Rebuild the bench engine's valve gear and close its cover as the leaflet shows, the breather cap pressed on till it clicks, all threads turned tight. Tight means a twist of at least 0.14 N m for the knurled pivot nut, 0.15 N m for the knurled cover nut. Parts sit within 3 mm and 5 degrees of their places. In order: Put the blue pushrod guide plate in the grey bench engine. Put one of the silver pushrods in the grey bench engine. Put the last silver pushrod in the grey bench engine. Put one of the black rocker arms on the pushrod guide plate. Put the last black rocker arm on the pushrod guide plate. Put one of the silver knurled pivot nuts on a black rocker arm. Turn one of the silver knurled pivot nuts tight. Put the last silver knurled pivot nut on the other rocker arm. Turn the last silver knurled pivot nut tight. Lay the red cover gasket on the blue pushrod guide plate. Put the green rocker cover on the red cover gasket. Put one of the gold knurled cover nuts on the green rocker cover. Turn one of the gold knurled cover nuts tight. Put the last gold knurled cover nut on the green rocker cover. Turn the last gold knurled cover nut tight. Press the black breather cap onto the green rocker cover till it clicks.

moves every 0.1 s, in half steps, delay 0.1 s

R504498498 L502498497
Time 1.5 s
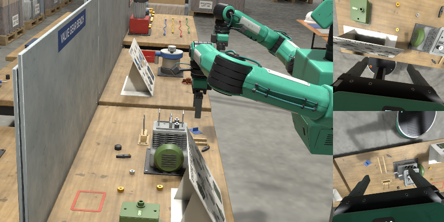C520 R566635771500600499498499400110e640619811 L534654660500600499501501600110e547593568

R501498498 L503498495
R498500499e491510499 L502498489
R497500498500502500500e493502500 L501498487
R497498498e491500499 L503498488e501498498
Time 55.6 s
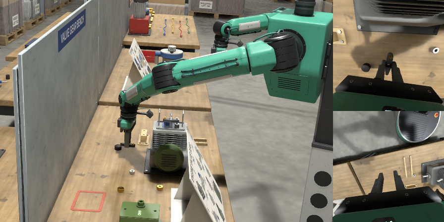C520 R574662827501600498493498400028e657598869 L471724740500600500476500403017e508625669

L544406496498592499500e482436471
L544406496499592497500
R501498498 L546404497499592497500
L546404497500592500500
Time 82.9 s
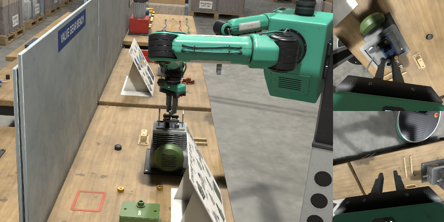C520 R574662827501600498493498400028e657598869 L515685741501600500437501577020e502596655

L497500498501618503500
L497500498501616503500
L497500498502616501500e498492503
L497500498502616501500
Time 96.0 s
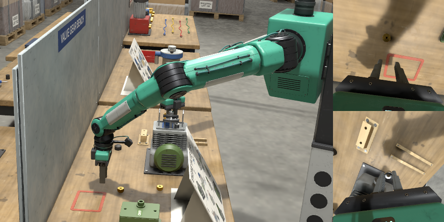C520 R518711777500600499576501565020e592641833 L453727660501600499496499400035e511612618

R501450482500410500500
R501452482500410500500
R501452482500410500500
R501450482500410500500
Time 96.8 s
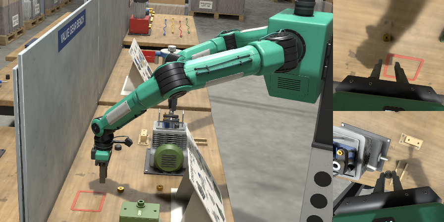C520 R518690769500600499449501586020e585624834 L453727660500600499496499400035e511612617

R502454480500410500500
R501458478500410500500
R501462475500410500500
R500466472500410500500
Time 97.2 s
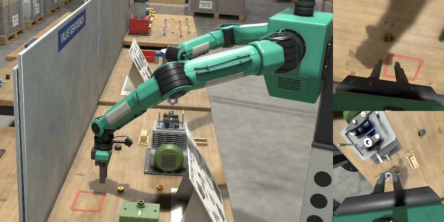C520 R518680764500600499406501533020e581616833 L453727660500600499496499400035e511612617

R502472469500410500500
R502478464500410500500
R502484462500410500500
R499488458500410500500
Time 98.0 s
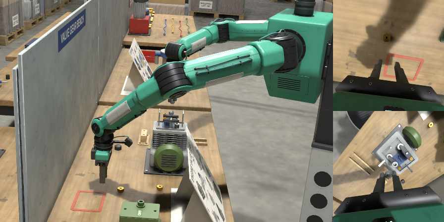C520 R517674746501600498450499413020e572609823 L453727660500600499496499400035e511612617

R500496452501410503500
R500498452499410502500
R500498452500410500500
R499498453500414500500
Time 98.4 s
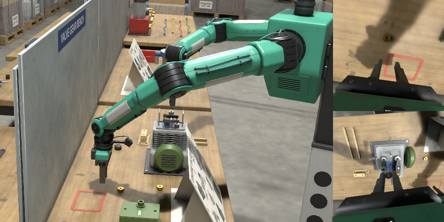C520 R517674735500600498518498402020e567607815 L453727660500600499496499400035e511612617

R500498461500428500500
R502498473502450501500
R503496490501476503500
R503496499499494502500
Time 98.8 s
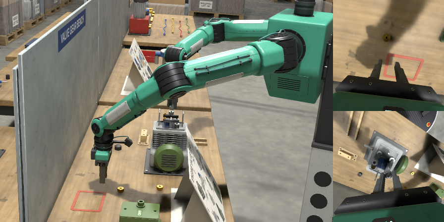C520 R516674727501600499560499420020e563606808 L453727660500600499496499400035e511612617

R503498502
hold
hold
R504518500
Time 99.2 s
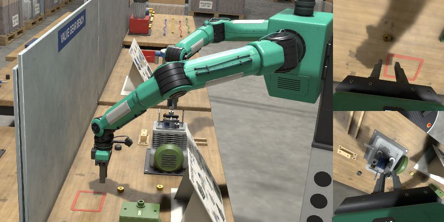C520 R516674727500600498561499421020e563606808 L453727660500600499496499400035e511612618

R504538500
R504538500
R503526502
R503518502500500500500
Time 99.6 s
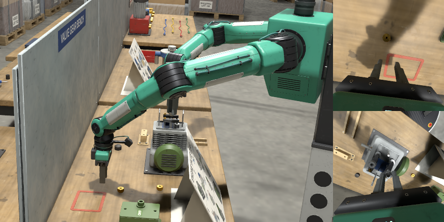C520 R517681727500600498561498421020e563609807 L453727660500600499496499400035e511612617

R503516502
hold
R504502500
hold
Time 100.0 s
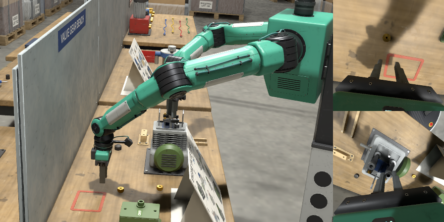C520 R516683727500600498561499421020e563611807 L453727660500600499496499400035e511612617

hold
R504502500498528499500
R504502500498558499500
R504502500498584499500
R505502499498602499500
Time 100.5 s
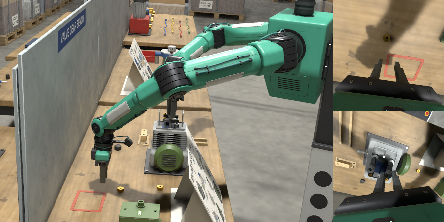C520 R516683727500600498535498406020e564612807 L453727660500600499496499400035e511612618

R505502499498610499500
R505502499498612499500
R505502499498612499500
R505502499498612499500
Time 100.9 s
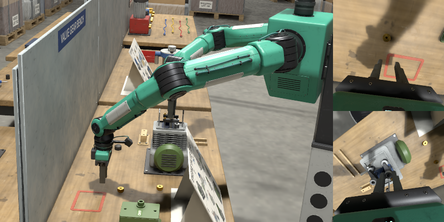C520 R516684727500600499454499411020e564615807 L453727660500600499496499400035e511612618

R505502499497612501500
R505502499497612501500e509532501
R505502499497610501500
R505502499497610501500
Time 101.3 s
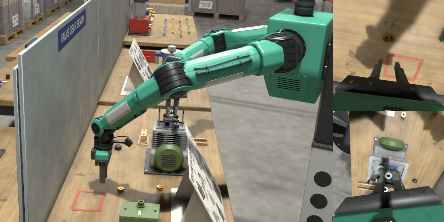C520 R516684727501600499403500476020e565619807 L453727660500600499496499400035e511612617

R506502497497612501500
R506502497497612501500
R506502497497612501500
R506502497498610499500
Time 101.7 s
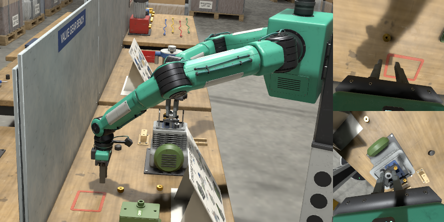C520 R516684727501600498418501557020e566624807 L453727660500600499496499400035e511612617

R506502497498610499500
R506502497498612499500
R506502497498612499500
R506502497498612499500
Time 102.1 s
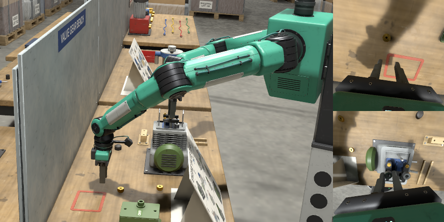C520 R516684727500600499488502599020e568629806 L453727660500600499496499400035e511612617

R506502497498612499500
R506502497498612499500
R506502497498610499500e514540485
R506502497498610499500
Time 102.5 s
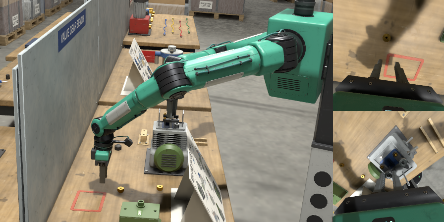C520 R516684728501600499566501575020e570635804 L453727660500600499496499400035e511612617

R506502497497612501500
R506502497497608501500
R507502495498592499500
R507502495498572499510
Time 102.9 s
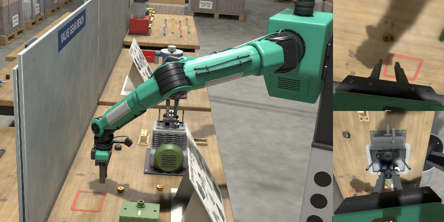C520 R516684728500600499600500503020e573643801 L453727660501600499496499400035e511612617

R507502495497542501509
R504500500499508502500
R502498504500472500500
R502496504500442500500
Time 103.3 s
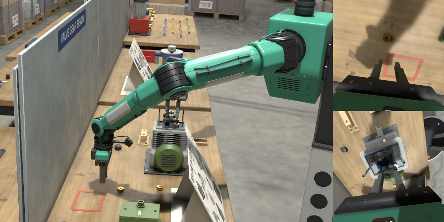C520 R517684727500600498598500482029e574646799 L453727660500600499496499400035e511612617

R502496501500414500500
R502498501500396500500
R502498501500388500500
R503498502500386500500
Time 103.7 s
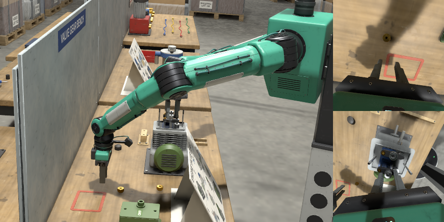C520 R517684727501600498587500549029e572640802 L453727660500600499496499400035e511612618

R503498502500384500500e490472508
R503496502499386502500
R502496501499386502500
R502498501500386500500
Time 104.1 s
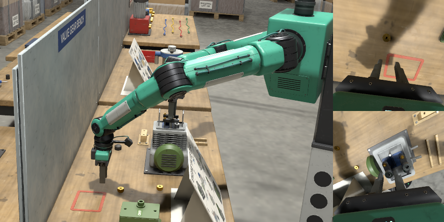C520 R517684727500600498518502598029e569633805 L453727660500600499496499400035e511612618

R502498501500386500500
R503498502500386500500
R503498502499386502500
R502498501499386502500e495484501
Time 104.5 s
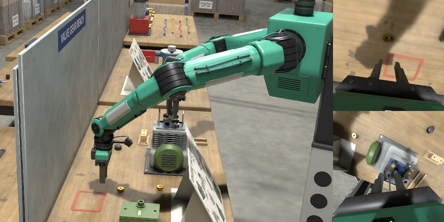C520 R517684727501600498436502577029e567626806 L453727660500600499496499400035e511612618

R502496501502386501500
R503498502502386501500
R503498499500386500500
R503498502500386500500
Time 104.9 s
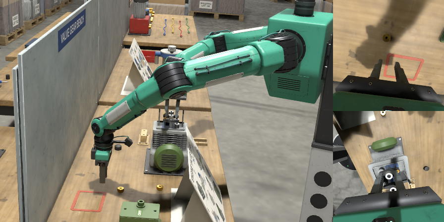C520 R517684727501600498400501500029e566621807 L453727660500600499496499400035e511612617

R502496501500384500500
R503498502500386500500
R502498501500386500500
R503498502500386500500e498494499
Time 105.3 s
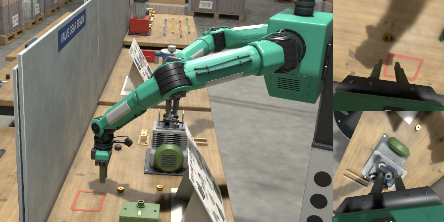C520 R517684727501600498436499423029e565616807 L453727660500600499496499400035e511612617

R502496501500386500500
R503498502502386501500
R503498499501386503500
R504498500500388500500
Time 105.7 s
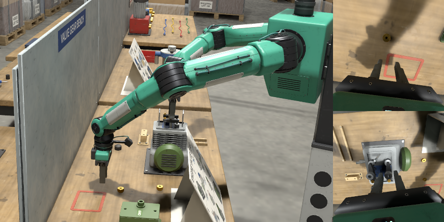C520 R517684727501600498519498402029e564614807 L453727660500600499496499400035e511612617

R503498502500404500500
R502498501500428500471
R503498502500460500500
hold
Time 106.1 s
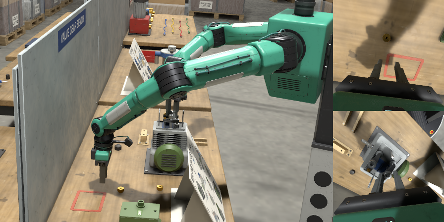C520 R516684727501600498574498433021e563611807 L453727660500600499496499400035e511612617

hold
hold
hold
R504498500500530500500
R504498500500562500500
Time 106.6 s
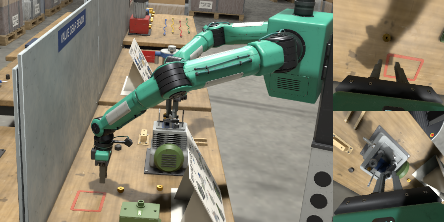C520 R516684727501600498576498435020e563611807 L453727660500600499496499400035e511612617

R504498500500588500500
R505498499500606500500
R505498499498614499500
R505498499498614499500
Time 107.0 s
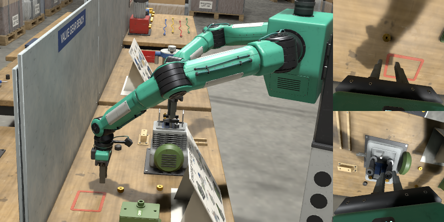C520 R516684727501600498523498403020e564612807 L453727660500600499496499400035e511612617

R505498499498616499500
R505498499498616499500
R505498499498616499500
R505498499497614501500e505528496
